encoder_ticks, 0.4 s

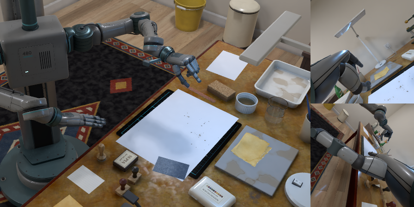R joints 111 26 72 73 -12 -68 -55, 583 42 55, 17 19 -97, -22 96 15, 93, tips 123 8 34, 27 141 92, 5 150 97, -17 141 93, -39 120 81. L joints 79 100 117 118 15 58 -129, 565 494 175, 64 31 -70, -62 -31 -71, 28, tips 15 -15 122, 15 -80 123, 6 -36 86, -9 -31 79, -18 -32 70. Torso joints 532. Camera 1628 -213 1104, -68 36 -64, 41 91 7
3316,2339,2872,2877,1906,1272,1422,93,123,8,34,27,141,92,5,150,97,-17,141,93,-39,120,81,2946,3181,3376,3388,2220,2711,580,28,15,-15,122,15,-80,123,6,-36,86,-9,-31,79,-18,-32,70,532

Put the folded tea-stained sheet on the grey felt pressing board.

3318,2340,2872,2878,1906,1271,1424,93,122,7,34,27,140,92,5,150,97,-17,141,93,-40,120,81,2933,3195,3399,3405,2237,2723,569,28,15,-15,122,15,-80,123,6,-36,86,-9,-31,77,-18,-32,71,531
